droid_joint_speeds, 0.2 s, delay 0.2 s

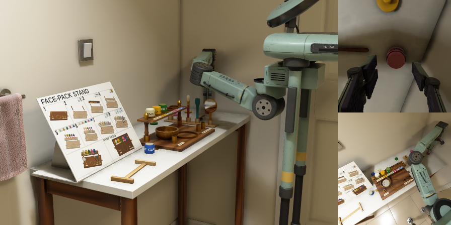R joints 6 106 87 71 75 98 87, 663 -415 877, -1 1 -100, 24 -97 -1, 58. Torso joints 544. Base. Camera -208 1742 1324, 45 -87 -22, -89 -46 0

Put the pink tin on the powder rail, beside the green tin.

[0.00, 0.00, 0.00, 0.00, 0.00, 0.00, 0.00, 0.51, 0.000, 0.000, 0.000, 0.00]
